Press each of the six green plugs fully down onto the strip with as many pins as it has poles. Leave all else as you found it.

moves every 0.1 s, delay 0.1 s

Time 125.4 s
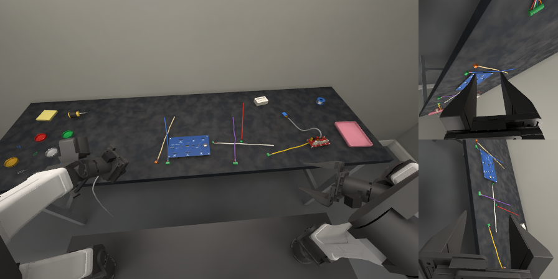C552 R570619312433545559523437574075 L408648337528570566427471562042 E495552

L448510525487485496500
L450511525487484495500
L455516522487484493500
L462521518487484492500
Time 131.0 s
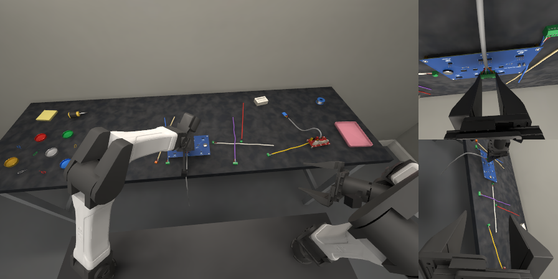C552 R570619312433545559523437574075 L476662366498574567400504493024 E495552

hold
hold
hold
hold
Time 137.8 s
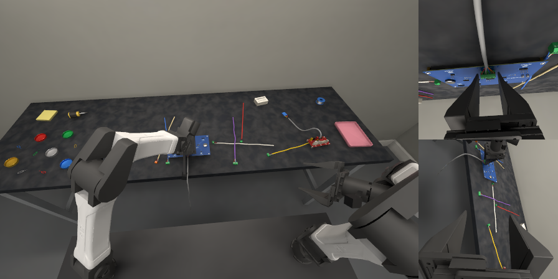C552 R570619312433545559523437574075 L476667365501576566400507494039 E495552

L503499501
L502497501
L501485501502500500500
L499472499503500500500
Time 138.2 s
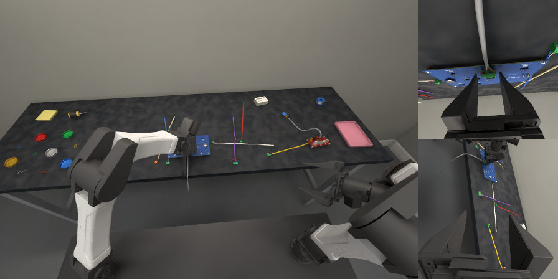C552 R570619312433545559523437574075 L477666365502575566400507495039 E495552

L485464493506499500500
L470464487510498499496
L456476477509498500500
L448493474507498500500
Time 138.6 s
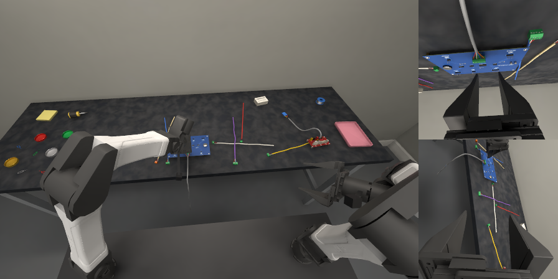C552 R570619312433545559523437574075 L467656359501570572401508494035 E495552

L453515476504498502500
L466530480501498504500
L484529488
L494520495501500501500
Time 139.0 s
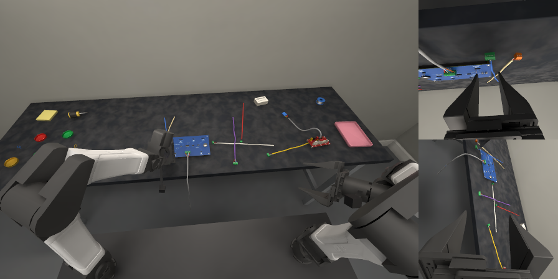C552 R570619312433545559523437574075 L454664352497568573400505491035 E495552

L498513498
hold
hold
hold
L496511497499500502500
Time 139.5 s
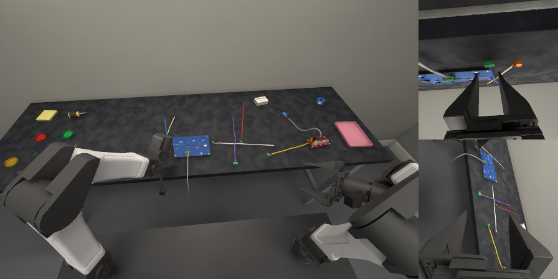C552 R570619312433545559523437574075 L454665352498566575401506492035 E495552

L496515498
L496516497
L496513498499500502500
L496510498
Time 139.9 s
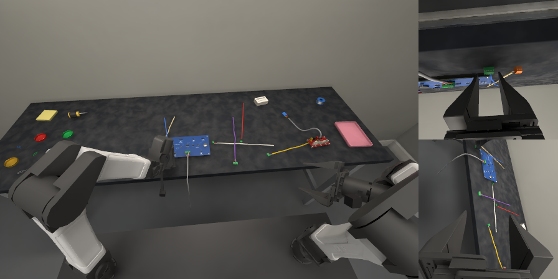C552 R570619312433545559523437574075 L454669351497567574400505492035 E495552

L497509498499499502500
hold
hold
hold
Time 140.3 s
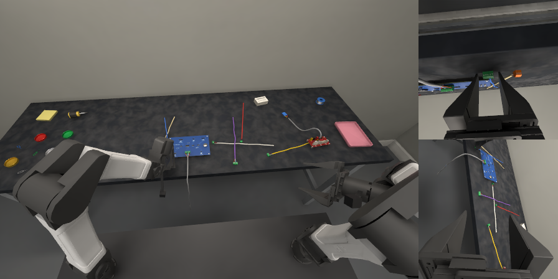C552 R570619312433545559523437574075 L454670351497567574400504492035 E495552

L497504499500500501465
hold
L498505498
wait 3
L494502493501500500500
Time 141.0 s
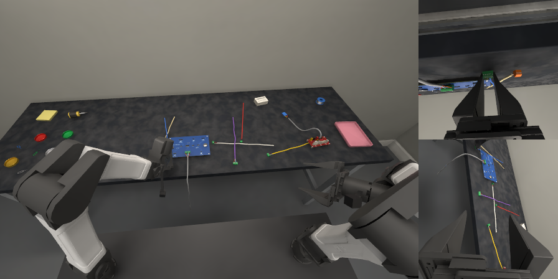C552 R570619312433545559523437574075 L453670352497567574400504492017 E495552

L489498489502501499500
L482489482502501499500
L478476482503501499500
L485458493505500499500
